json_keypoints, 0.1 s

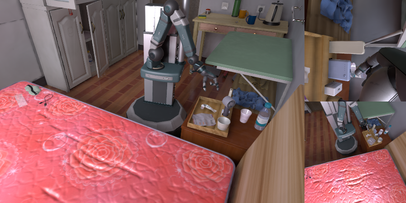R 213 434 180, 59 25 -77, -40 92 0, 49, tips 15 3 124, 15 91 126, 6 43 75. Base. Camera 1474 367 906, -79 -22 -57, -27 96 1
{"arm": {"points": [141.8, 403.7, 271.7, 226.3, 402.3, 179.7, 198.7, 466.1, 179.6], "thumb": [14.7, 2.8, 124.3], "index": [14.9, 91.4, 125.6], "middle": [6.2, 43.2, 74.6]}, "base": [0.0, 0.0, 0.000]}

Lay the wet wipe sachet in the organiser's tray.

{"arm": {"points": [143.6, 403.7, 275.6, 228.3, 402.0, 183.6, 200.4, 466.4, 183.5], "thumb": [14.7, 2.1, 124.3], "index": [14.9, 91.0, 125.5]}}
